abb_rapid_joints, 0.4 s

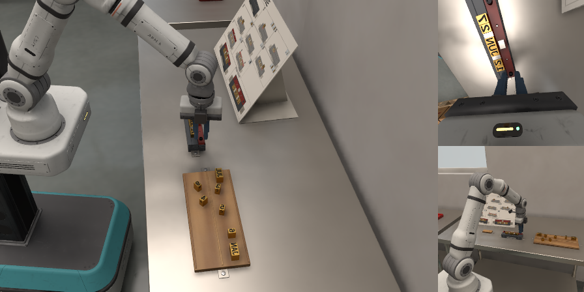R joints 9 26 102 0 53 79, 577 -83 54, 0 0 -100, 100 4 0, 16. Torso joints 406. Base. Camera 663 -1051 955, -3 72 -70, 100 6 3
MoveAbsJ [9.1,25.5,101.6,-0.2,53.1,78.8], vmax, fine, tool0;
g_MoveTo 15.8;
Set_torso [405.9];
Set_base [0.0,0.0,0.0];

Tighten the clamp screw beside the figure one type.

MoveAbsJ [9.0,25.2,101.7,-0.3,53.2,35.0], vmax, fine, tool0;
Set_base [0.1,0.0,0.0];
